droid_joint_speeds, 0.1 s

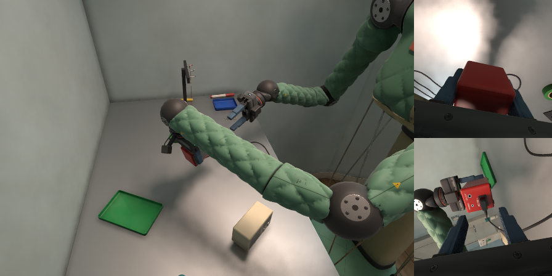R joints -10 27 -5 131 -143 40 -97, 641 -225 176, 84 46 -28, -26 -12 -96, 51. L joints 60 8 -67 72 72 -99 86, 809 -140 121, -25 -11 -96, 47 -88 -2, 60. Torso joints 848. Camera 921 523 743, -18 -75 -63, -97 23 0

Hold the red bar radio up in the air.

[0.00, 0.00, 0.00, 0.00, 0.00, 0.00, 0.00, 0.54, 0.00, 0.00, 0.00, 0.00, 0.00, 0.00, 0.00, 0.55, 0.000]
